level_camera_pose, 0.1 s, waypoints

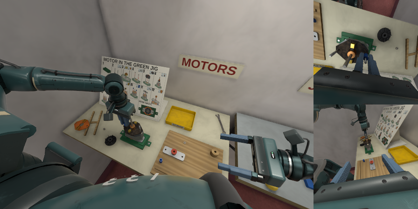R 204 355 166, -87 31 39, 42 0 91, 92. L -147 446 342, 0 100 -1, -91 0 42, 14. Base. Head 24 44. Camera 554, 0 69 72, 100 0 0
R551589292413531539542500591092 L463611335500600499409500542014 B500500500 E500500

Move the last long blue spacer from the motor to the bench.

R551589292414531540542500591092 L463611335499600499409500542000 E498496
